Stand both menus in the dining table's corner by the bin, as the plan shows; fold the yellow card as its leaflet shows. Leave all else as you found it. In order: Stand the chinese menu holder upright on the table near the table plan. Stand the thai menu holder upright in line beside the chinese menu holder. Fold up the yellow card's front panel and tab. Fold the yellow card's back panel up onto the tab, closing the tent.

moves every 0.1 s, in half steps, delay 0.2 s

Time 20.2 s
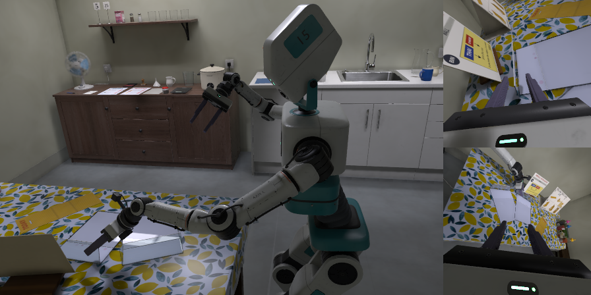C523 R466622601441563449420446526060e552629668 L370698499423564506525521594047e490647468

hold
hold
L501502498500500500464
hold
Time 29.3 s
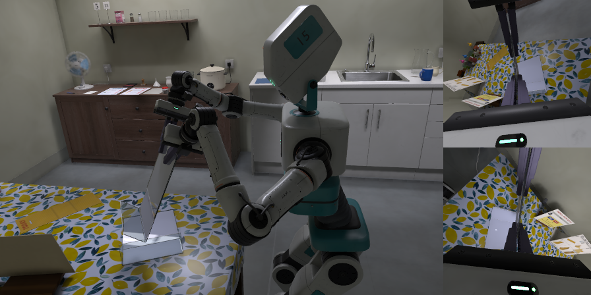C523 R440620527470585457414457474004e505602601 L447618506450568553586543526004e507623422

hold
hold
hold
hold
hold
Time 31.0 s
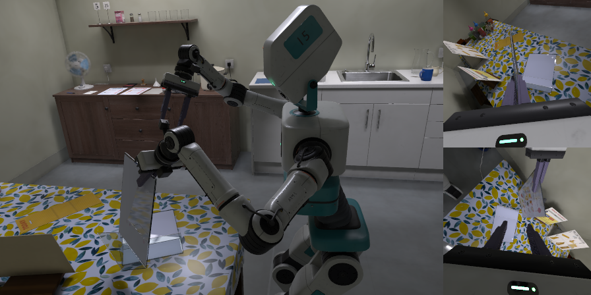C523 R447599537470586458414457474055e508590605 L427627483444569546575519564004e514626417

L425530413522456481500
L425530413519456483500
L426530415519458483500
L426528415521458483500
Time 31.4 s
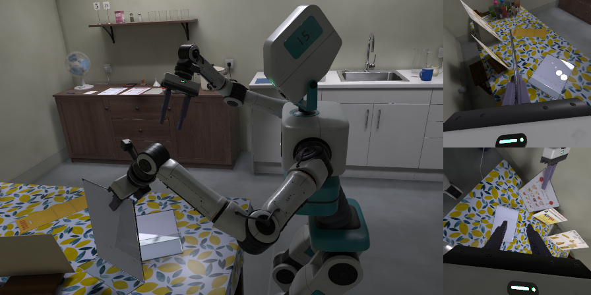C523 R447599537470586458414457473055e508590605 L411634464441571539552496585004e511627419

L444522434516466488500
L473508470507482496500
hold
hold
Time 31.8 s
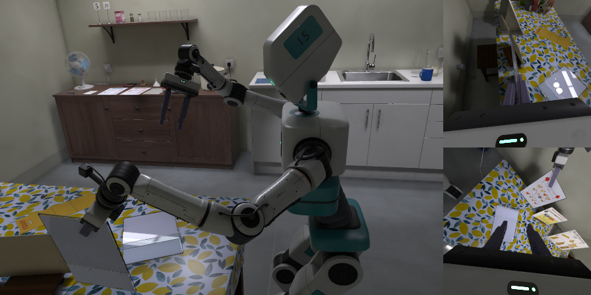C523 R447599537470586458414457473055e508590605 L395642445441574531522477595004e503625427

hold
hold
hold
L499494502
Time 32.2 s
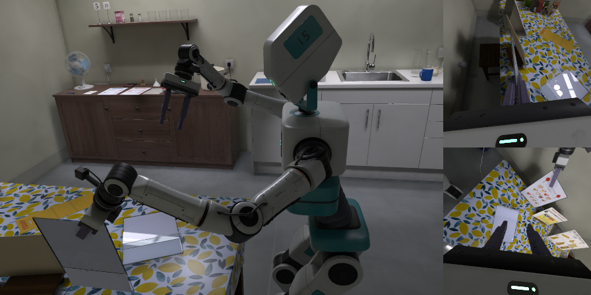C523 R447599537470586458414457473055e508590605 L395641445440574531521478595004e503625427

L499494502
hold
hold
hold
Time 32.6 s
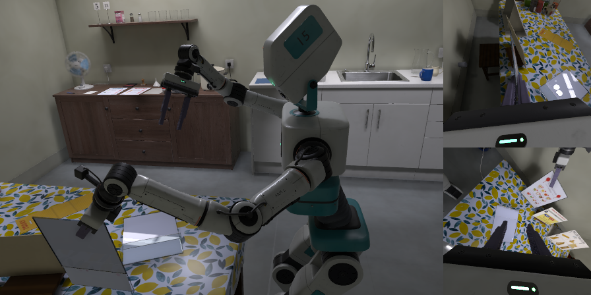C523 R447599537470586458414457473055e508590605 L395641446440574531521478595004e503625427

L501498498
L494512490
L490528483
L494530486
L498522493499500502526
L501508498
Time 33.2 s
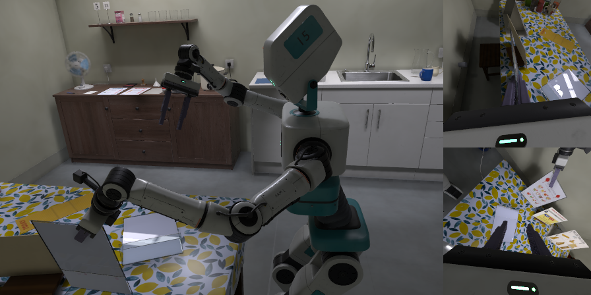C523 R447599537470586458414457473055e508590605 L394644444440574531521478595004e503625427

hold
hold
hold
hold
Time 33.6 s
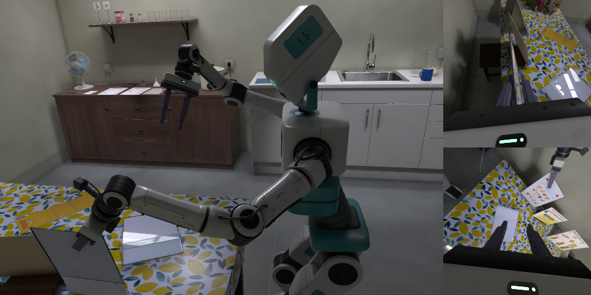C523 R447599537470586458414457473055e508590605 L394647443439573531522478595030e503627426

hold
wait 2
L500502500
L500504500
hold
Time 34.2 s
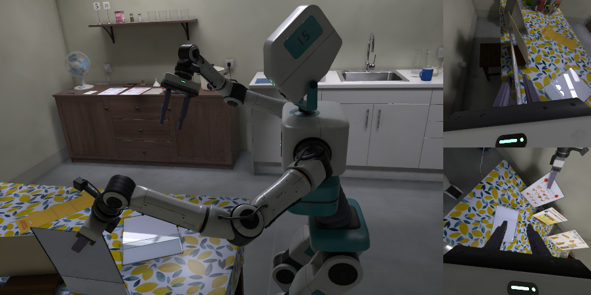C523 R447599537470586458414457473055e508590605 L394647443440574531522478595030e503627426

hold
hold
L497448489
L497400481500498500500
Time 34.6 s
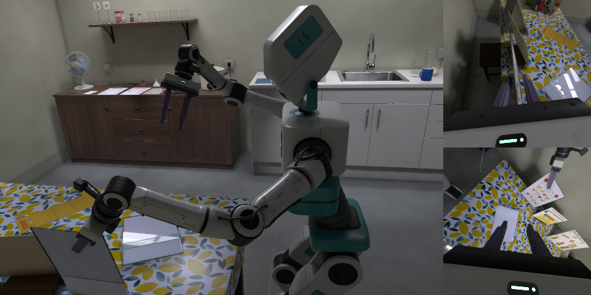C523 R447599537470586458414457473055e508590605 L394648443440574531522478595030e504627426

R501500502 L510398503492492498500
R501502502499500502500 L522426533483484495500
R501504502 L532458563474474495500
R500504506498498501500 L543488583471470494503
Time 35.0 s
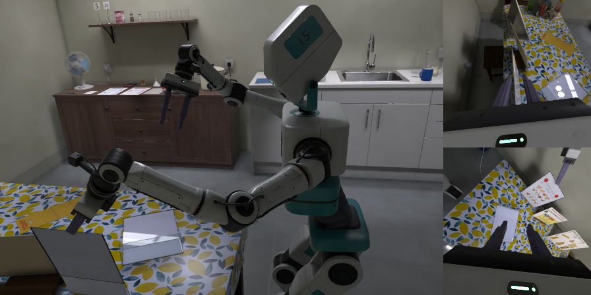C523 R448599537470586458414457473055e508591606 L395628444439576523515483597030e500617429

R503512518496492501500 L546522588474474495500
R507522529495488503503 L543550583480480497506
R508528538493484502500 L541576578487486496500
R511530543493482502500 L539590575490488497503e493546519
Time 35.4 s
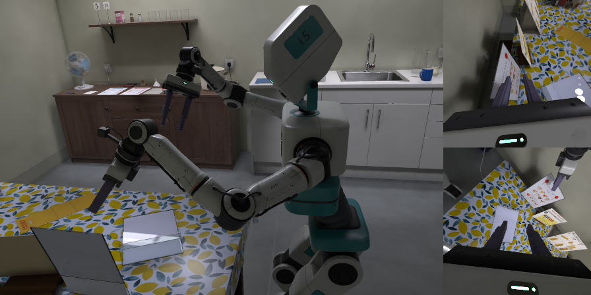C523 R448601540471584455415455471055e508593609 L404629460439579498497501600036e499618430

R512534545493482504500 L540596573490490497500
R512534545493482504500 L540596573490490497504
R512534545493482502500e511554543 L538594573490490497500
R512532545491482502500 L538592573490492497503e482520536
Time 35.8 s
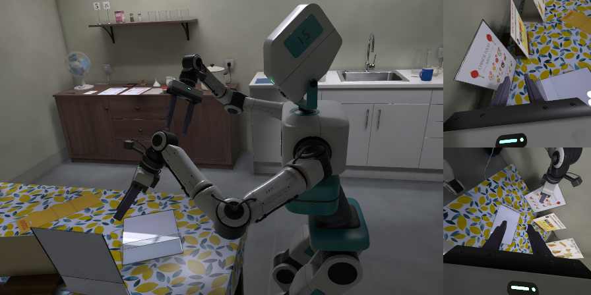C523 R451608549474581447421450463058e508603621 L413649476441579485488510599043e497627434

R512534545493482502500 L540592573492492498500e480502536
R514534546493482504503 L540592571492490498504e476496543
R514534546493480504500 L540594571490490497500e470490554
R513532543493482502500 L536586566492490498500e468482562
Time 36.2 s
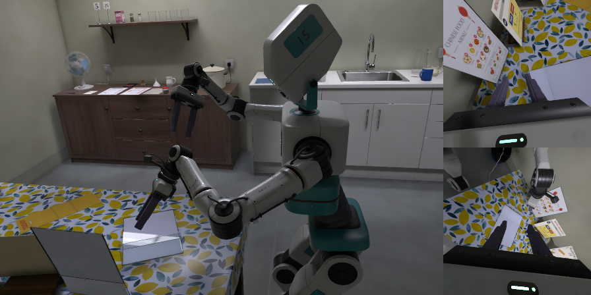C523 R454616560480576438430445455058e512617633 L422672494443578474480518596050e492632445

R507518527496490501500 L522552541496494499500e480486540
hold
R501500498
hold
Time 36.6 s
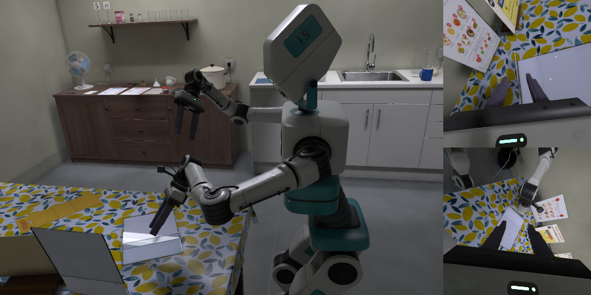C523 R455621567484573434434442452061e515622637 L427683503445577467475522594050e487630454

hold
L502500501
hold
hold
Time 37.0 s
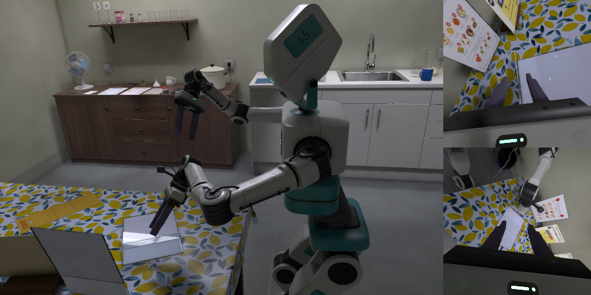C523 R455621566484574434434443451061e515622637 L427683503445577468476522594050e488630453

hold
L477532487499500498500
L456564473
L450574470501498498500
L456564473500500500486
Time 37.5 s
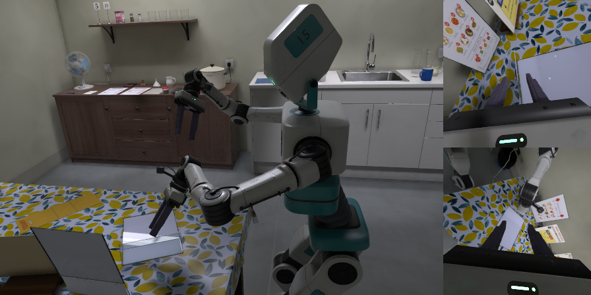C523 R456621567484574434434442451061e515622637 L424688501446578467476523594050e488632453

L464552480
L471540484
L484522491
hold
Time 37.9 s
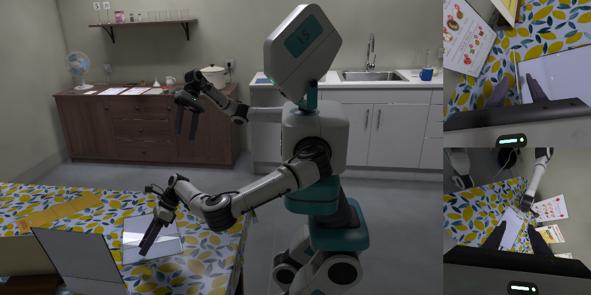C523 R455621566484574434434443451061e515622637 L416700496447578467475523594050e489636454

hold
L501500498502500501463
hold
L500500500
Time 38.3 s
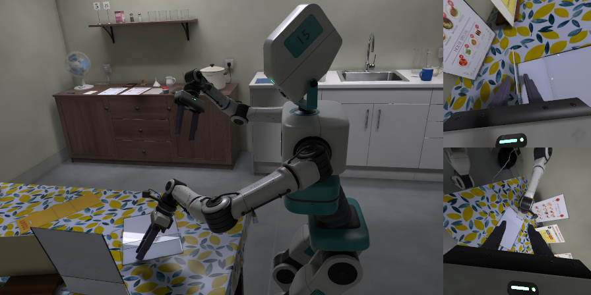C523 R455621566484574434434443451061e515622637 L414703495446578467476523594036e489637454

hold
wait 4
L499498502
hold
L499498502
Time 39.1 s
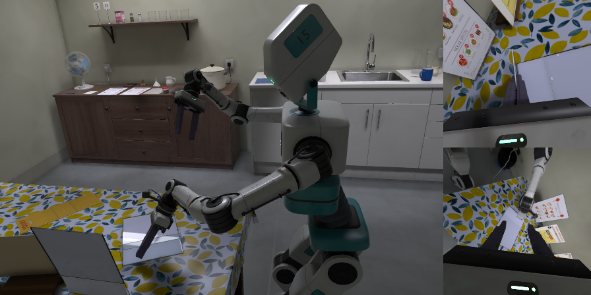C523 R455621566484574434434443451061e515622637 L414703495447578468476522594001e489637454

hold
hold
L499464502
R501500502500498500500 L501434504502502501500
R504504507499496502500 L506436516513508499500
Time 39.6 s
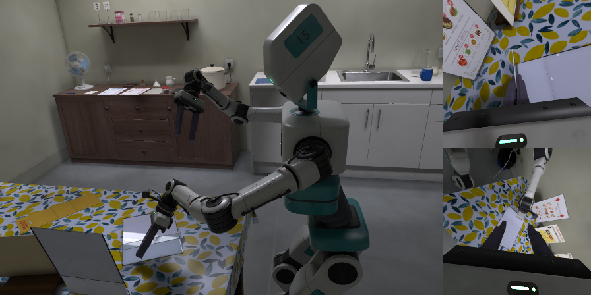C523 R455621566484574434434443451061e515622637 L414702495447578467476523594001e489637454

R504510514498494501500 L513460527520516495500
R505516520496492501500 L518482538527526493500
R508518525495490503500 L522496548533532495500
R509520527495490503500 L525504551535534493500
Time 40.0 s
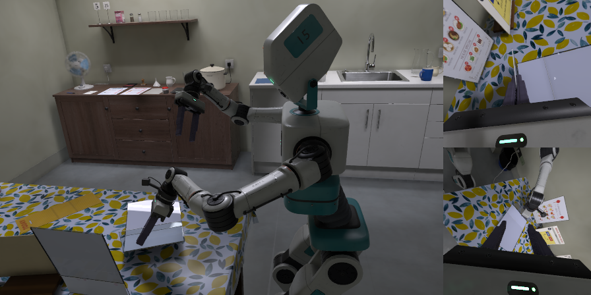C523 R456622569486573433436441450061e516623638 L416691499446582480486515598001e490632449

R509518527495490503500 L525502553535534493500
R507520527496488501500 L525500553535532493500
R507520527498488501500 L529502552536532491500
R509520527498490501500 L530500550536534491500e523502469
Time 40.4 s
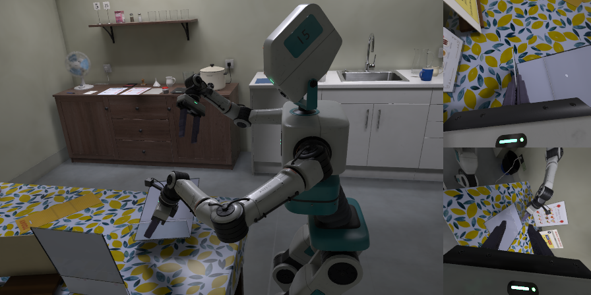C523 R458626575490570429442438447061e519627642 L421692510449585515513490599001e496633438

R509518527495490503500e514510516 L530498548536534491500
R508518529495488503500e517500521 L530498548536532491500
R507520529496488501500e514500516 L530498548534532491500
R507518527496490501500 L531496546533532493500
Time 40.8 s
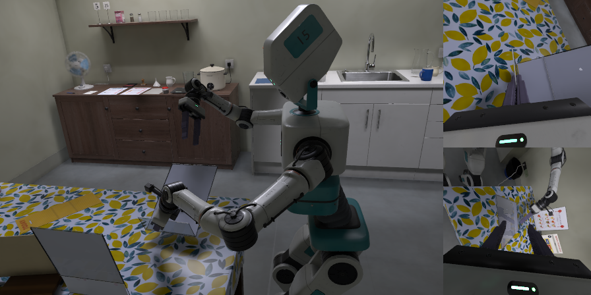C523 R460631581495567426447435445061e521630644 L428692522463579549537464586001e501634432

R508518525496490501500 L529496543531530492500
R506510516 L519496528521518493500
hold
hold
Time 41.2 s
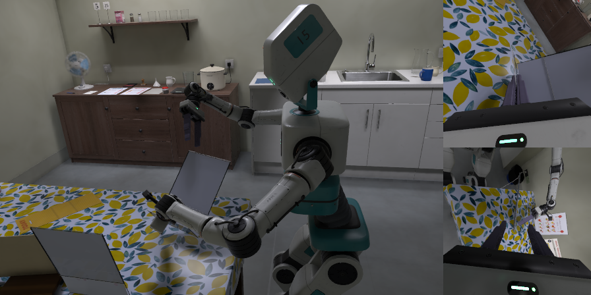C523 R461635586500565424452433443061e524631647 L434691531482566573553444564001e503640432

hold
L500500500503500497500
hold
R500514484501500502500 L502498501503500497500
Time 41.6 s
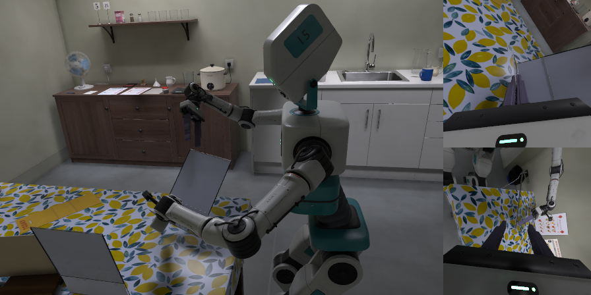C523 R461635587500565424452433443061e524631647 L434691531482566573552444564001e503640433

R500538454 L504498499503502497500
R501554438500500500497 L504500499504502495500
R501554436
R500548446499500502475
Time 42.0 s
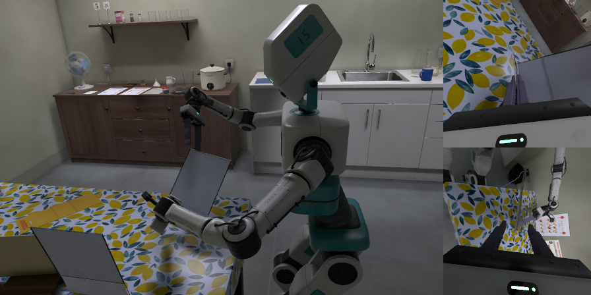C523 R461640580500565424453433442061e524633646 L435692531483565574553442563001e503641433

R499536458
R499522473
R501510488
L500498500502500499500
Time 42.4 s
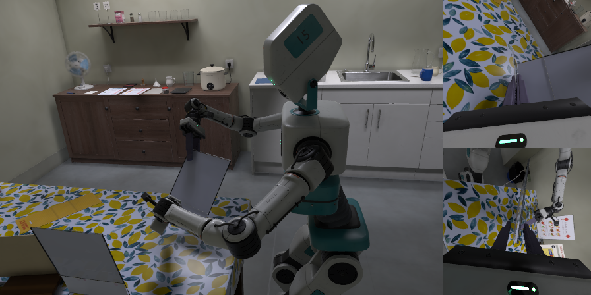C523 R461650569499565424454433443036e524641643 L435692531484565574552442563001e503641433

hold
R500500500500500500464
hold
hold
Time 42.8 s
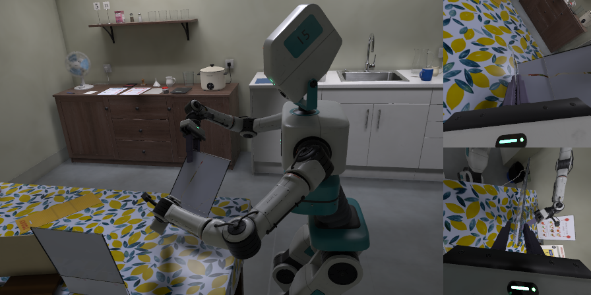C523 R461650568499565424454433443036e524641643 L435692531483565574552442562001e503641433

hold
hold
hold
L502496499
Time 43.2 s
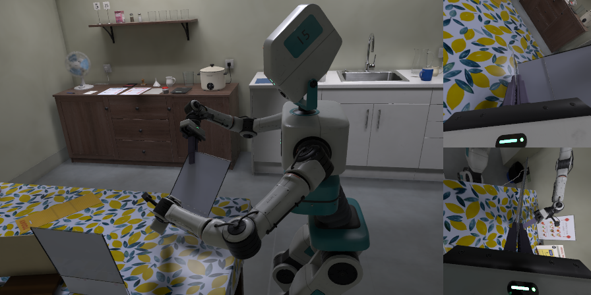C523 R461650568499565424453433443004e524641643 L435692531483565574552442563002e503641433

hold
hold
L502498501502500499520
hold
hold
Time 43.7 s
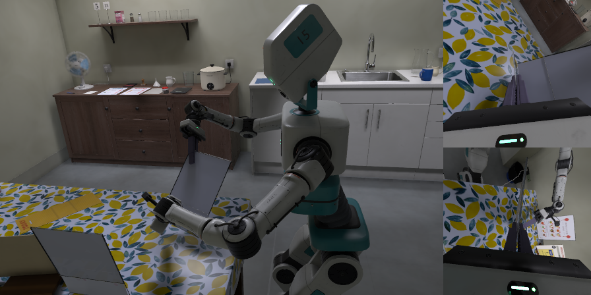C523 R461650568499565424453433443004e524641643 L435692531483565574552443563001e503641432

hold
hold
L502502501
L504496495500502500511
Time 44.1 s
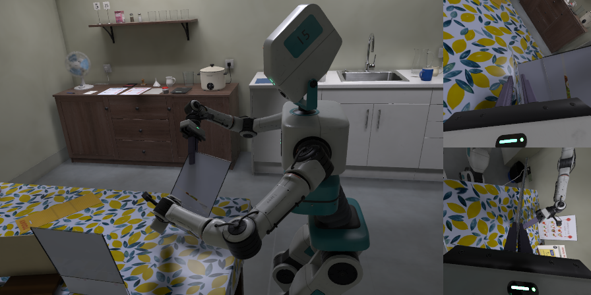C523 R461651569499566425453434442004e524641643 L435691531483565574552442563022e503641432

L511466461
R501496498499502498500 L518434428498500499508
R501492490499504496500 L524416422495502505500
R497488481502506494500 L530410436490506512504
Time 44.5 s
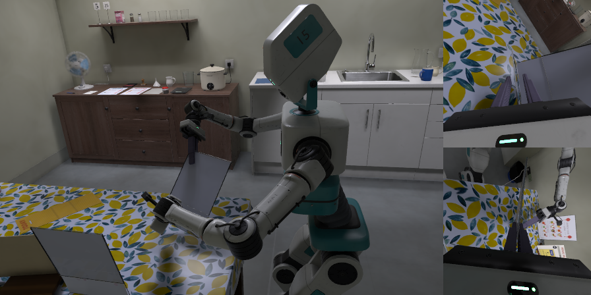C523 R461651569499566425453433442004e524641643 L436689528483565574553442562033e505639430

R495484465505510491500 L538402459484510520500
R493478452508514488500 L545396479475514530504
R492474446508516486500 L551392489471516536500
R492474446508518486500 L550390491471518536504
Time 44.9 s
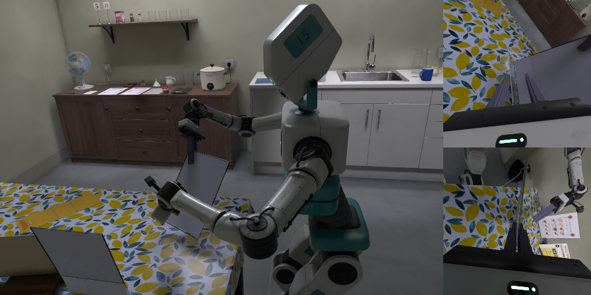C523 R460649564499569427447438442004e521638640 L442669514480568570560452564044e513629418

R493476444510518486500 L548392491471518536500
R491476443510518486500 L546390492471518536503
R491476443508518486500 L546388492471516536500
R493474444508518486500 L548388493471516536504
